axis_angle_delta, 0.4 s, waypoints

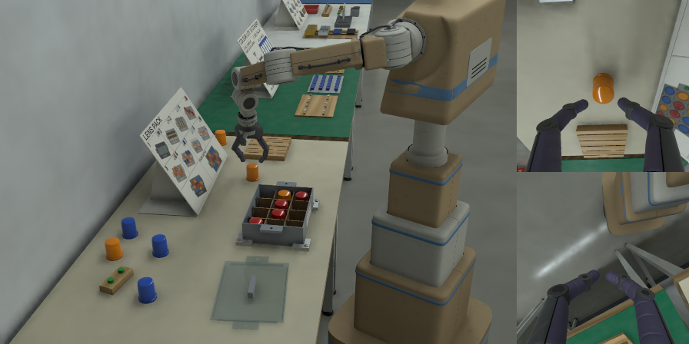R 250 -322 96, 0 1 -100, 21 98 1, 8, tips 0 -13 146, 0 12 146. L 485 305 76, 8 -19 -98, 91 42 0, 44, tips 0 31 146, 0 -30 146. Base. Camera -597 1677 933, 54 -70 -46, -80 -59 -4

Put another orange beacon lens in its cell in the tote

right position: 0.0 0.0 0.0; gripper: 0.8; index: 0.0 0.0 0.0
left position: 0.0 0.1 -2.4; rotation: 0.35 -0.93 -0.08 0.6; gripper: 4.7; thumb: 0.0 0.2 0.0; index: 0.0 -0.2 0.0
